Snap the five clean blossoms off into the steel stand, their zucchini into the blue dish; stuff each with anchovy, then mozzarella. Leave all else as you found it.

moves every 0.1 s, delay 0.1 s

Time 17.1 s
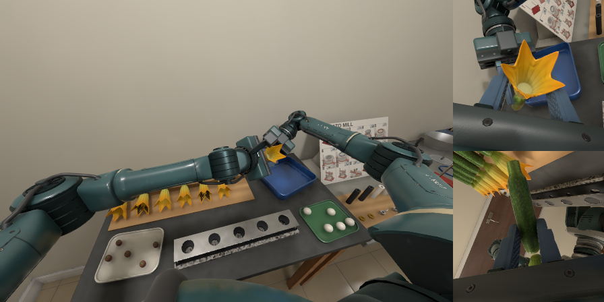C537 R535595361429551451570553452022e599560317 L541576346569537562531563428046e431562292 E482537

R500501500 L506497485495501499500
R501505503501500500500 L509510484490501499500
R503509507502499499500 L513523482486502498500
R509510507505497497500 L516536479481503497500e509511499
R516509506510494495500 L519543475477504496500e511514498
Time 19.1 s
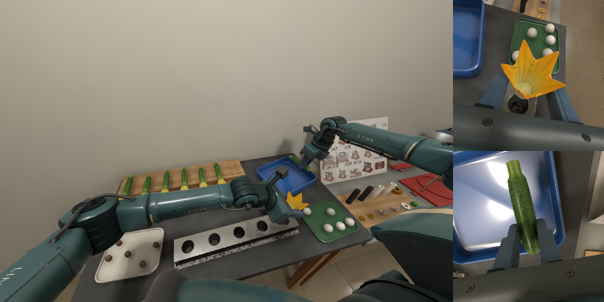C537 R590618377490598516588501548022e620552298 L558608321580557520525499403046e442574290 E482537

R501500500
R500500500500500500500
hold
R500500500 L500501500
R501503501 L498505500
R501508503 L496510499500500501500
R502517505 L494516499
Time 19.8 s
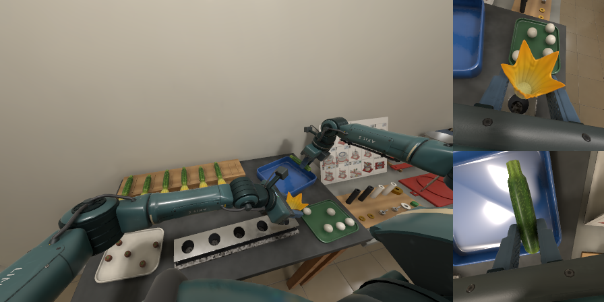C537 R591620378490598516588501548022e620552298 L558610321579557520525500403046e441575289 E482537

R503524506500500499500 L494521499500500502500
R502527504 L496522500
R501525503 L498520500
R501519501 L499517499
R500511500501500500510 L500512499500500500510
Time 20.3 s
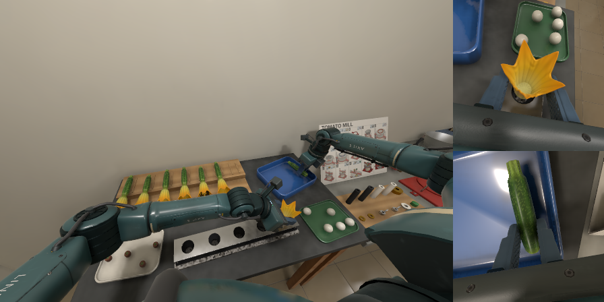C537 R592633380491598516588500548022e617556301 L556621320578559520525500403046e441580287 E482537

R500505500501500500507 L500506500
R500502500500500500500
hold
hold
R500499500
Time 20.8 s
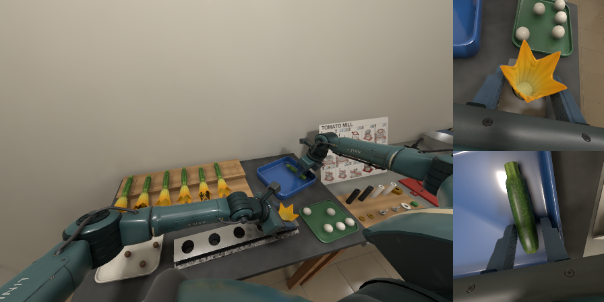C537 R592634380491598517588500548032e617557301 L556623320578559520525500403056e441581287 E482537

hold
hold
hold
hold
hold
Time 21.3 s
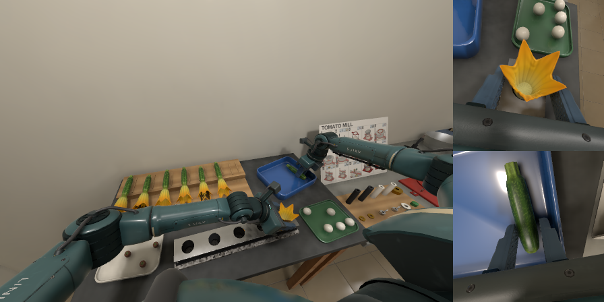C537 R592634380491598517588500548029e617557301 L556623320578559520525500403056e441581287 E482537

hold
hold
R500493500 L495496499
R499484500 L489492497
R495473500 L481486496
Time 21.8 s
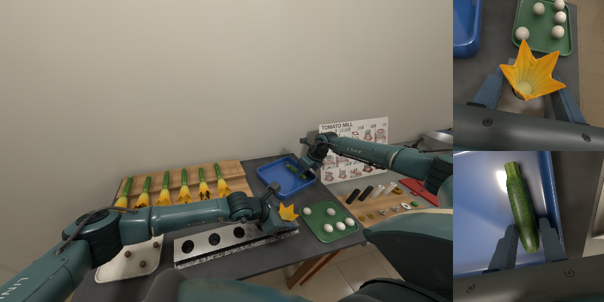C537 R592632380491598517588500548029e617556301 L554622320578559520525500403056e438580287 E482537

R488468499500501500500 L474481494e472488501
R473474497500502500500 L469477494501500500500
R457484496499503500507e493497509 L465475496504499501500
R445491495499504500500e487498516 L460473502509498501500
R440493495499505500500 L455471508514498502500
